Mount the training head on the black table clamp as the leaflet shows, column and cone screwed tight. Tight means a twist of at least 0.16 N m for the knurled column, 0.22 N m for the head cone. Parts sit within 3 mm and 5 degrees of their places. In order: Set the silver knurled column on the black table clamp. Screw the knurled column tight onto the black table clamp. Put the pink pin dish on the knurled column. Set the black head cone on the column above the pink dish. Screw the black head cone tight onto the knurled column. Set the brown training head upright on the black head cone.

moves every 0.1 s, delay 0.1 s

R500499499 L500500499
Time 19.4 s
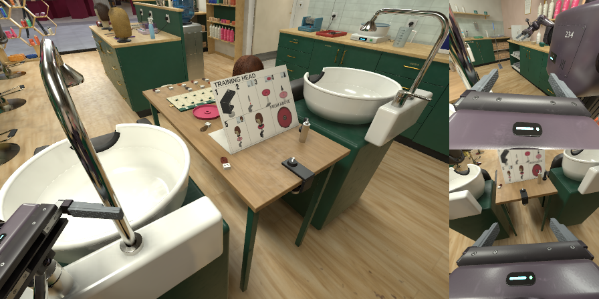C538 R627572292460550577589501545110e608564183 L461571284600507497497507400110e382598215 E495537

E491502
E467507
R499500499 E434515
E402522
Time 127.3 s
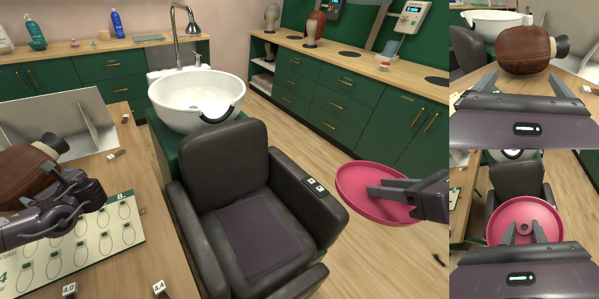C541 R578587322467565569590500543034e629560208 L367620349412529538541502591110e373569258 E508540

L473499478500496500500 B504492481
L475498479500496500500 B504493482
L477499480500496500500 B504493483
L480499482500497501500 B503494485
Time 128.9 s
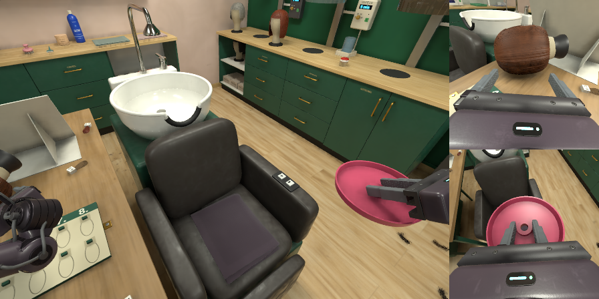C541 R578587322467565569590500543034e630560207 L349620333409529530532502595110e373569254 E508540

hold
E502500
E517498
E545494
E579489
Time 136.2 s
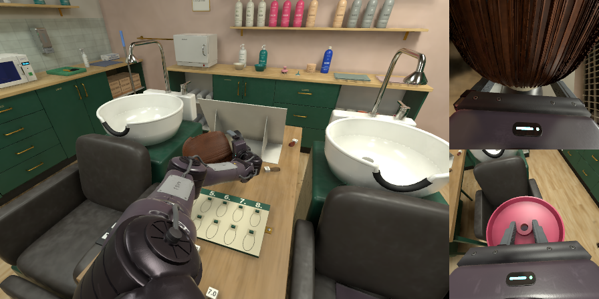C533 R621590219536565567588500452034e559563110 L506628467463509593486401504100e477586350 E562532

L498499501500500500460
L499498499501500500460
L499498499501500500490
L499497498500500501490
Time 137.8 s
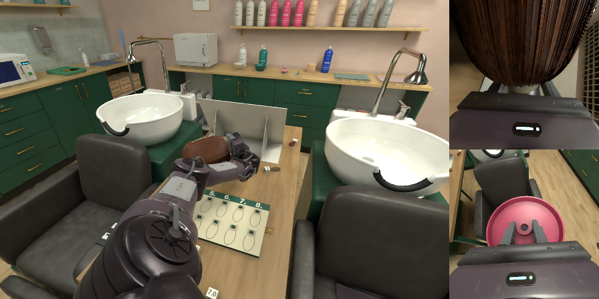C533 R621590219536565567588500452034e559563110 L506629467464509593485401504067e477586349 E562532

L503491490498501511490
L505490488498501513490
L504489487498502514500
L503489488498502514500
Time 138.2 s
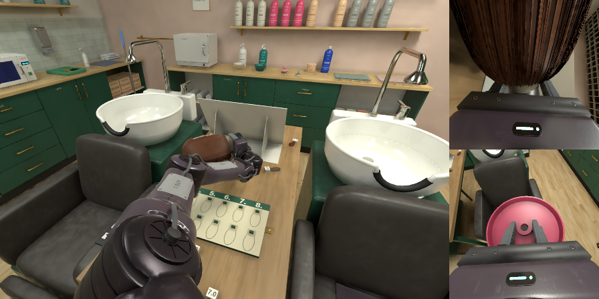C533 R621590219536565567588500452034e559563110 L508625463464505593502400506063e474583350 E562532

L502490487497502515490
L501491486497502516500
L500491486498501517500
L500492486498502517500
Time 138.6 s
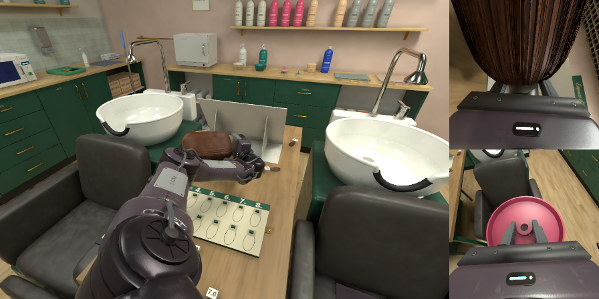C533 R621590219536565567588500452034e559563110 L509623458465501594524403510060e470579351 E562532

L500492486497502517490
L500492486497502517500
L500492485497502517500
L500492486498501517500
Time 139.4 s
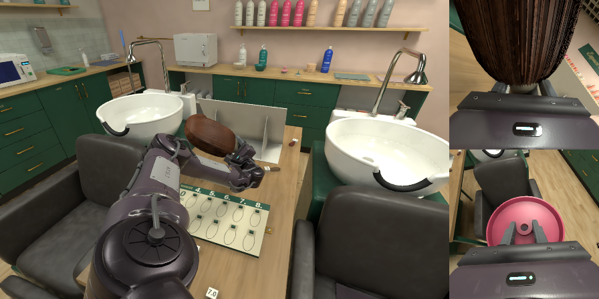C533 R621590219536565567588500452034e559563110 L508618446472493596566427514058e464570352 E562532

L493493488498502517500
L493493488498502516500
L492493489497501516500
L491493489497501517500e494497500
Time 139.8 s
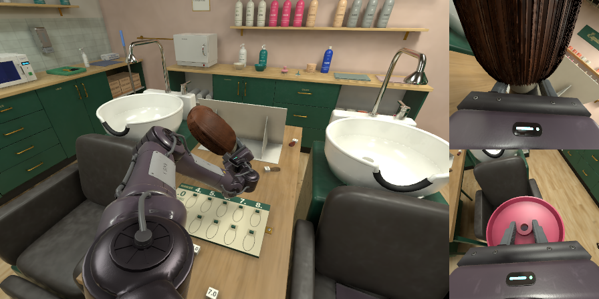C533 R621590219536565567588500452034e559563110 L506616442476491597580442515058e461566352 E562532

L491494488498502517500e495501499
L491494488498502516500e494501499
L492493488498502516500e494499499
L493493488497502516500e492500499
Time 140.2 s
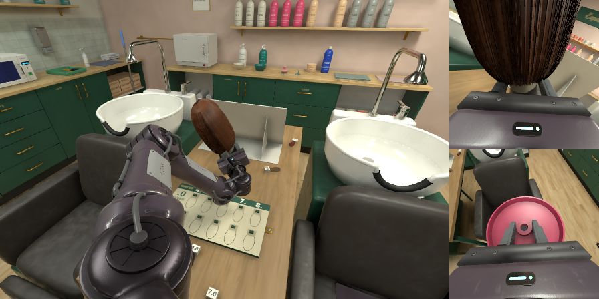C533 R621589219536565567588500452034e559563110 L502615438481490598592464514057e458566351 E562532

L492494488498501516500e493501497
L491494488498501516500e491501497
L493493490498501515500
L493494491498501513500
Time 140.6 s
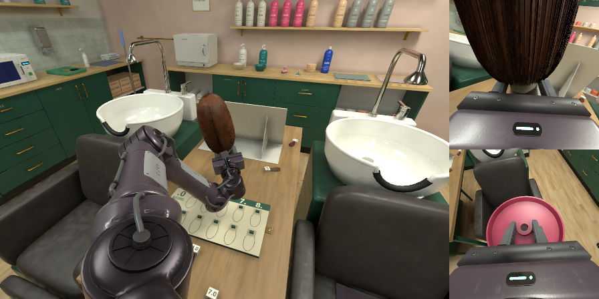C533 R621589219536565567588500452034e559563110 L499613433486490598598488513057e454566350 E562532

L495495492499501509500
L496495494499501506500
hold
L499497498
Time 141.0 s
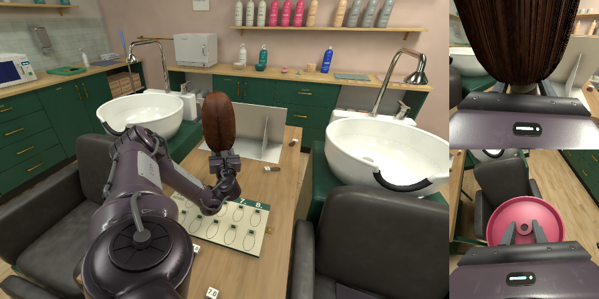C533 R621589219536565567588500452034e559563110 L497612431489490599599502512057e451565349 E562532

L500498498501500500500
hold
hold
hold
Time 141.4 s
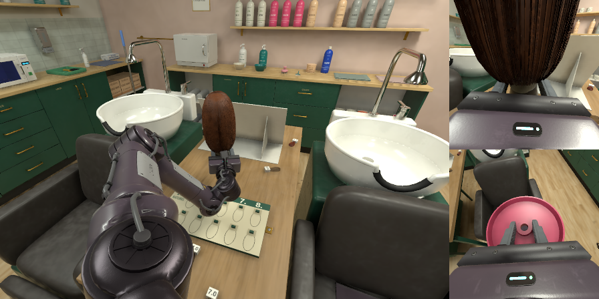C533 R621589219536565567588500452034e559563110 L497612431489490599599502512057e452566349 E562532

hold
L499496498
hold
L500496498
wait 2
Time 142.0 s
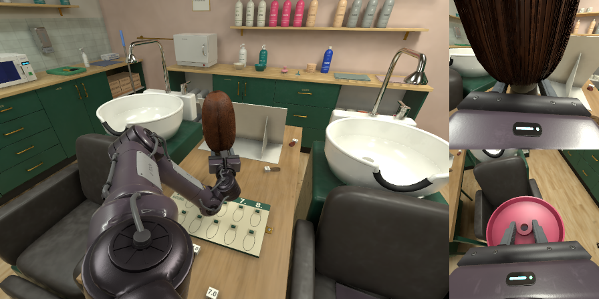C533 R621589219536565567588500452034e559563110 L497612431489490599599501512057e451566349 E562532

hold
L503499499500503501500
L507501500499507502500
L510502502499510501500
L513503503498513501500
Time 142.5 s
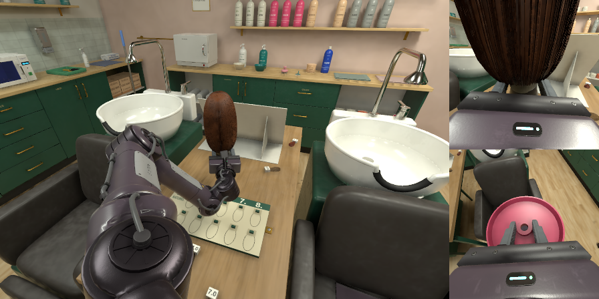C533 R621590219536565567588500452034e559563110 L499613431496491599600504504057e448565348 E562532

L515504503498514502500
L517505502498515501500
L517505502498516501500
L516505503498516502500
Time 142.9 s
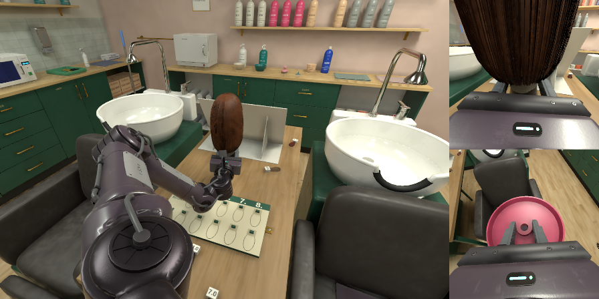C533 R621589219536565567588500452034e559563110 L507617433518495598598506482057e443564346 E562532

L516505503498515502500
L516504502499515501500
L517504502499516501500
L517504502498516501500
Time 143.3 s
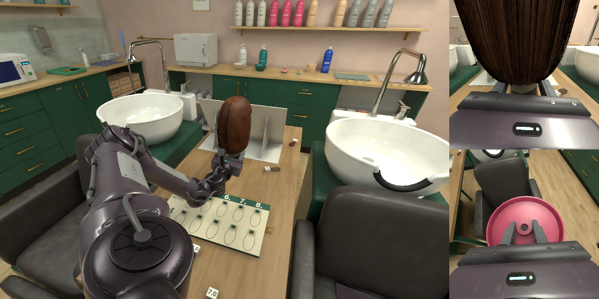C533 R621589219536565567588500452034e559563110 L514620435541499591591508459057e443563345 E562532

L516505502498515501500
L515504501498515501500
L515505500498515502500
L515504500499515501500
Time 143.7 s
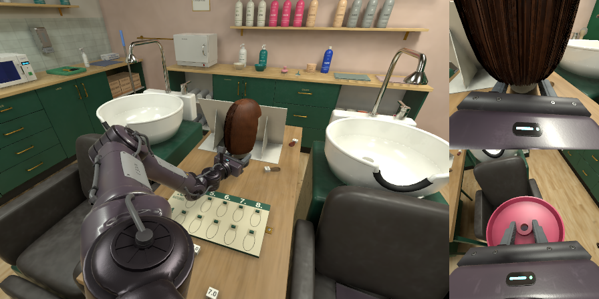C533 R621589219536565567588500452034e559563110 L521624437562505578578508438057e445564346 E562532

L515504501499515501500
L514506501498514501500
L511509500498512501500e518512505
L506512498499510501500
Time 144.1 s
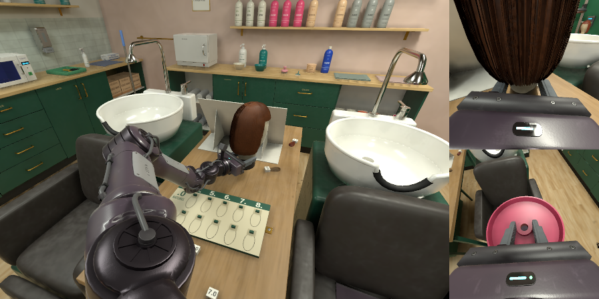C533 R621589219536565567588500452034e559563110 L528628438578509562562507422057e452567349 E562532

L502516497499509502500
L502514498500508502500
L500515497499506502500
L499511497499504500500
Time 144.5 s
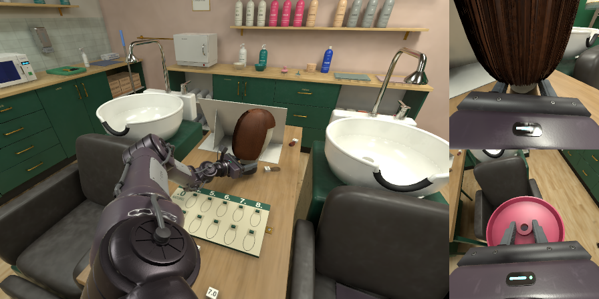C533 R621589219536565567588500452034e559563110 L530636437585514551550508414057e459574350 E562532

L499504498500502500500
L500499498
hold
hold
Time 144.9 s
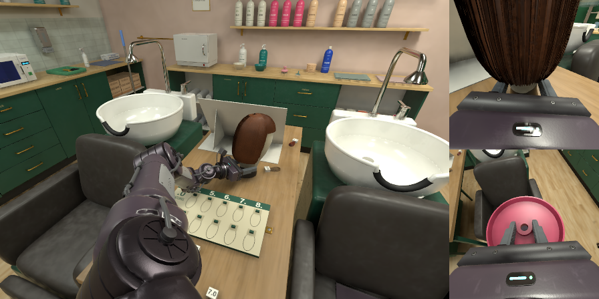C533 R621589219536565567588500452034e559563110 L530639437586514548548507412057e461577350 E562532

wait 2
L500499498
L500501498
L500503499
L500504499500500500500
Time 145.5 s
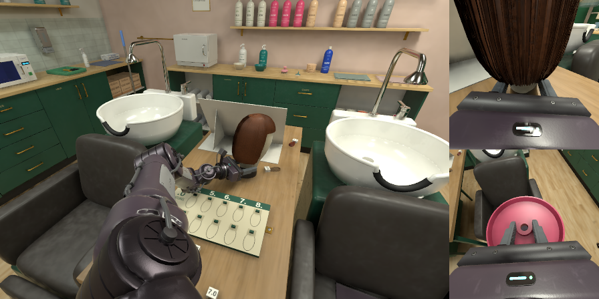C533 R621589219536565567588500452034e559563110 L530639437587513548548507412057e462578351 E562532

L500498499500500500500
hold
hold
hold
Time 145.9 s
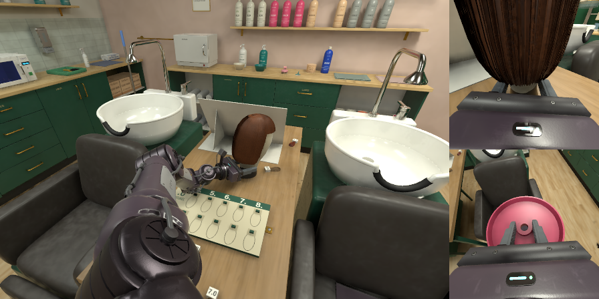C533 R621589219536565567588500452034e559563110 L530639437587513548548507412057e462578350 E562532

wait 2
L500499498
L499500498
L499502498
L499503498499501501540
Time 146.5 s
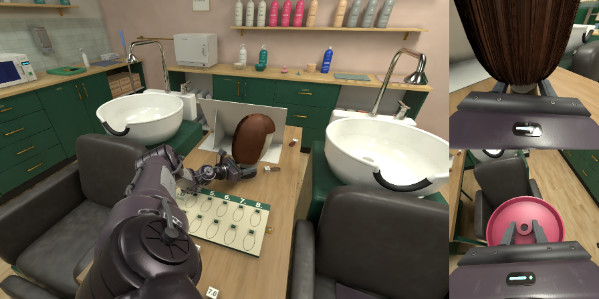C533 R621589219536565567588500452034e559563110 L530639437587512549548507413057e462579350 E562532

L499503498499501502540
L500503498499500502540
L500502499499500501540
L499498500500500501535
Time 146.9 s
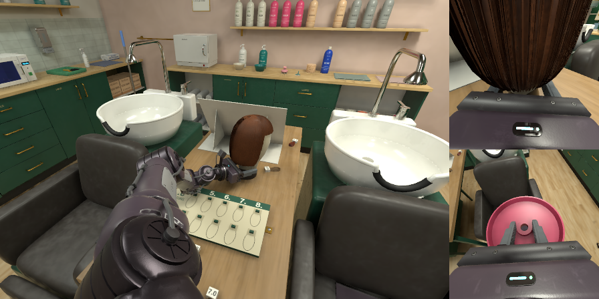C533 R621589219536565567588500452034e559563110 L529640437587513548548506412082e463579350 E562532

hold
hold
hold
hold
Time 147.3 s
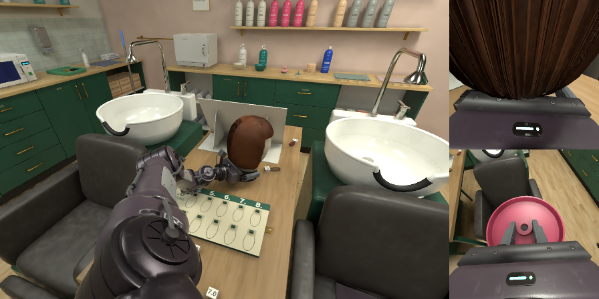C533 R621589219536565567588500452034e559563110 L529640437587514548548507412110e462579350 E562532

hold
L497498497498497499500
L495499496496493499500
L494499496496488499500
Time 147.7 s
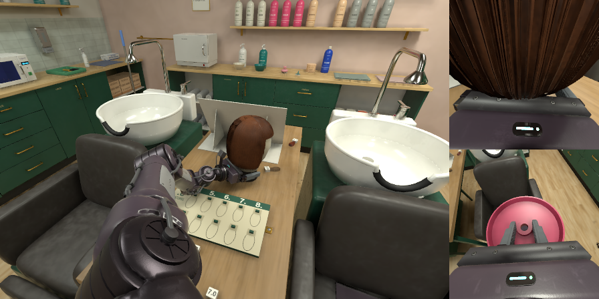C533 R621589219536565567588500452034e559563110 L528641436583515554554503416110e460576350 E562532

L495499497496485500500
L497499497498485500500
L499498498499485500500
L499499499499486501500
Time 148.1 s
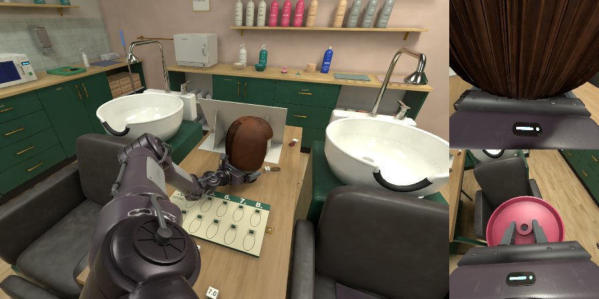C533 R621589219536565567588500452034e559563110 L527641436568516571572500431110e454570350 E562532

L500498500500487501500
L499499499500488501500
L500498500500488500500
L501498503500486500500
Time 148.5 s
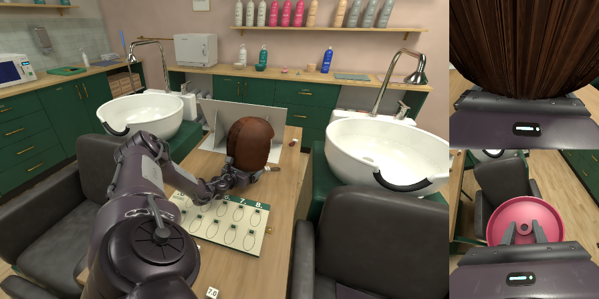C533 R621589219536565567588500452034e559563110 L527641436555516582583500444110e454569350 E562532

L502499504500485500500
L502499505500487500500
L501499505500491500500
L500498503500495500500
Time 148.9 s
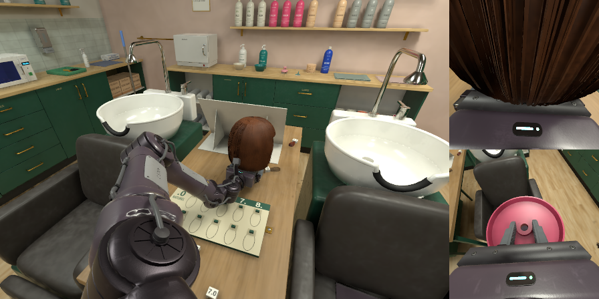C533 R621589219536565567588500452034e559563110 L528641439539515591592500460110e457571351 E562532

hold
L499499499
L499499499500500500460
L499499499500500500460
L499499499500500500460
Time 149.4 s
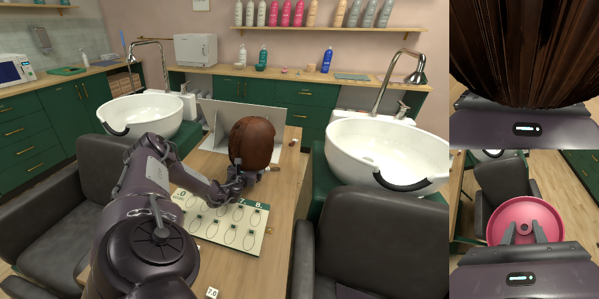C533 R621589219536565567588500452034e559563110 L528641439538515591592500462110e457571351 E562532

hold
L498498500500500500460
L498498500499500500490
L499498500499500501490
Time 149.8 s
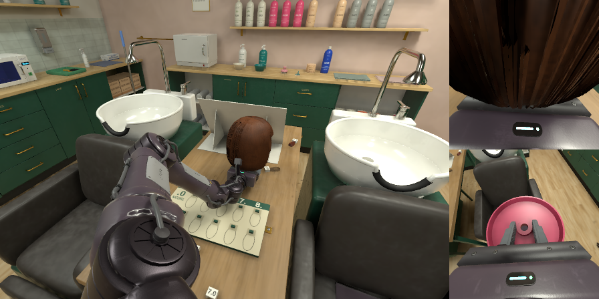C533 R621589219536565567588500452034e559563110 L528641439538515591592500461085e457571351 E562532

L500498499500500501490
L500498499500499500490
L500498499500499500490
L500498499500500500490
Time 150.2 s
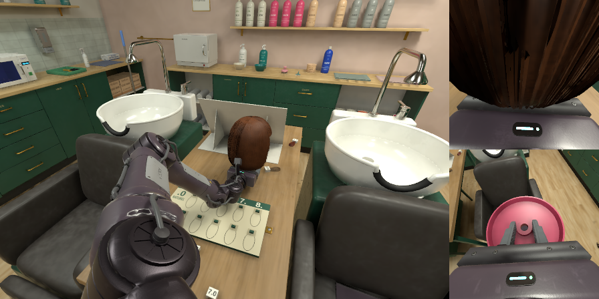C533 R621589219536565567588500452034e559563110 L528641439538515591592500462079e457571351 E562532

L500498499500500500490
L499498499500500500490
L499498499500500500490
L500498499500500500490
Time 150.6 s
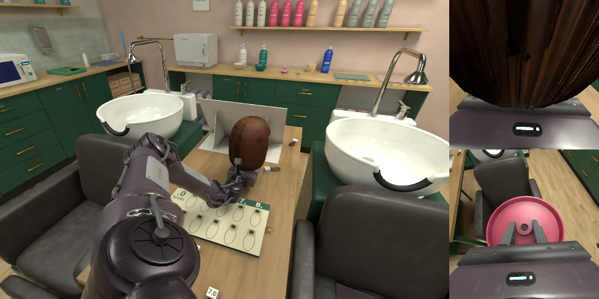C533 R621589219536565567588500452034e559563110 L528641439538515591592500462075e457571351 E562532

L500498499500500500490
L500498499500500500490
L500498499500500500490
L500498499500500500490
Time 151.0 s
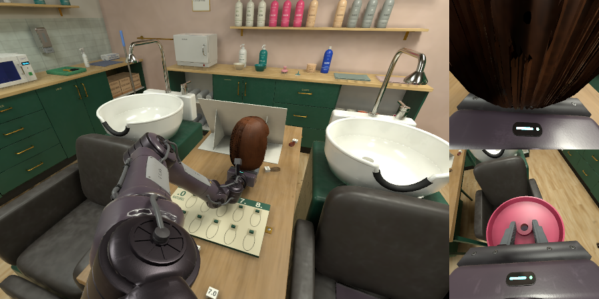C533 R621589219536565567588500452034e559563110 L528641439538515591592500462070e457571351 E562532

L500498500500500500490
L500498500500500500490
L500497499500500500490
L500497499500500500490
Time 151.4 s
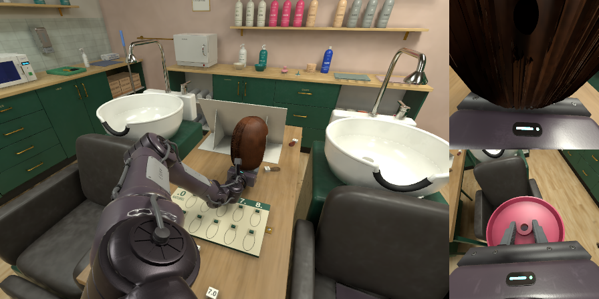C533 R621589219536565567588500452034e559563110 L528641439538515591592500462066e458571351 E562532

L500497499500500500490
L500492498500500500490
L500483498502500499490
L499473499504500498490
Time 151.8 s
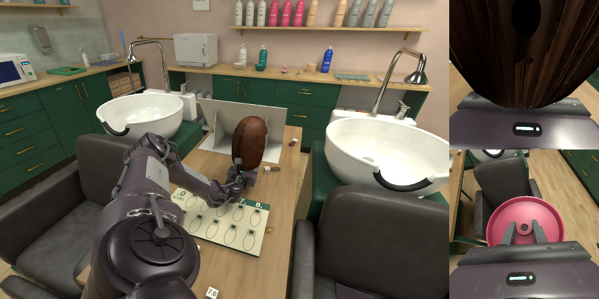C533 R621589219536565567588500452034e559563110 L528640439538515591592500462062e456570350 E562532

L499467499505500498500
L500462499507500497500
L500457498509501496500
L501454492509503495490
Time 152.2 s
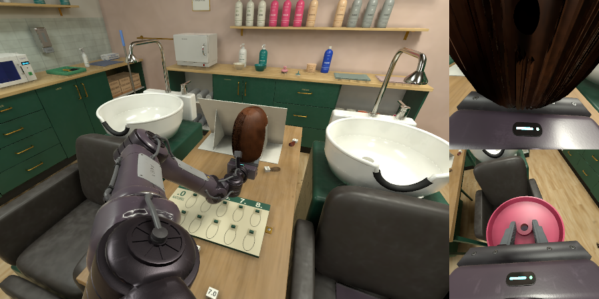C533 R621589219536565567588500452034e559563110 L528626439538505592592501462060e452567349 E562532

L503455481508506495500
L506463468506511496500
L509474456503516498500
L510482449501518499500
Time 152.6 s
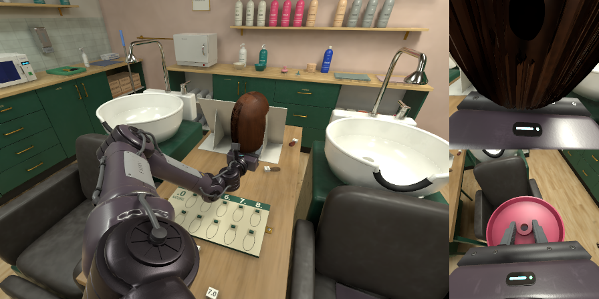C533 R621589219536565567588500452034e559563110 L530608426553492585585500447059e443562345 E562532

L510485447500519499500
L510486447499519499500
L510486447499519500500
L510486446499519500500e482488485
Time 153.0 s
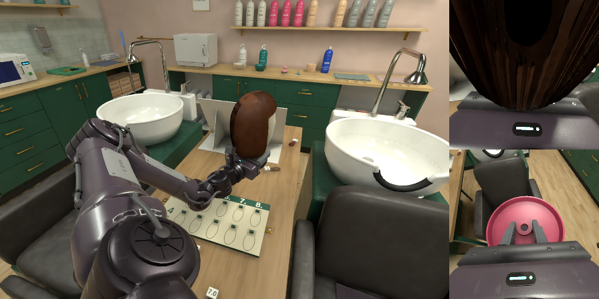C533 R621589219536565567588500452034e559563110 L534603407571491570570500428059e434556340 E562532

L510486446499519499500e483491485
L509486445499519499500
L509487445499520500500
L509487445499520500500
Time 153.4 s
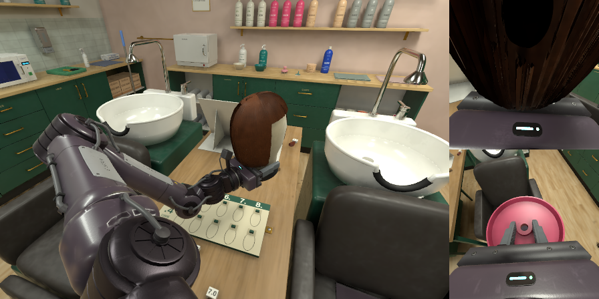C533 R621589219536565567588500452034e559563110 L539596381589490544544500410059e427550333 E562532

L508487445499519500500
L508487445499519500500
L508487444499520500500e492489489
L507486444500520500500
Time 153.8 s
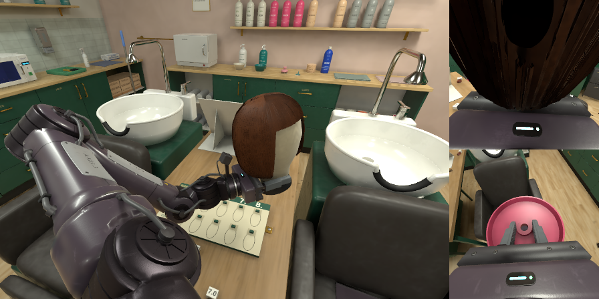C533 R621589219536565567588500452034e559563110 L542592361597489521521499402059e424545329 E562532

L506486444500519500500
L506488445499519501500
L505488447499518501500
L504489455499516500500
